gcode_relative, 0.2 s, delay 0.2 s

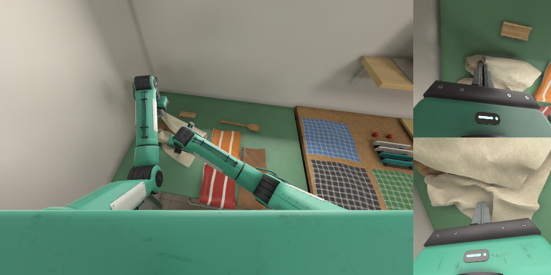R 552 149 797, 32 28 -91, -17 -92 -34, 0. L 702 238 899, 19 -4 -98, -18 -98 0, 3. Base. Head 0 55. Camera 127 1 1505, 57 0 -82, 0 -100 0

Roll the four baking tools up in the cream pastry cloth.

T1 G91 G1 X0.0 Y0.0 Z0.0 A0.0 B0.0 C0.0 S5.0
T2 G91 G1 X13.9 Y-7.1 Z3.3 A-0.4 B-2.5 C0.5 S4.6
